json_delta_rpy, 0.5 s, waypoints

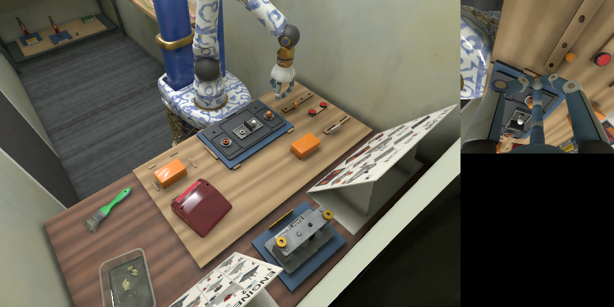R 319 168 853, -1 0 -100, 100 -5 -1, 12, tips 0 -15 146, 12 7 147, -12 7 146. Base. Camera 878 -520 1574, -49 37 -79, 63 78 -2

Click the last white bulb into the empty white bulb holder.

{"arm": {"position": {"x": 11.9, "y": -112.5, "z": 30.0}, "rotation": {"roll": 0.2, "pitch": -0.3, "yaw": -13.5}, "grip": 0.00, "thumb": {"thumb_x": 0.0, "thumb_y": 7.2, "thumb_z": -3.2}, "index": {"index_x": -11.3, "index_y": -6.5, "index_z": -6.3}, "middle": {"middle_x": 10.1, "middle_y": -6.0, "middle_z": -5.4}}, "base": {"forward": 0.0, "left": 0.2, "turn_left": 0.0}}
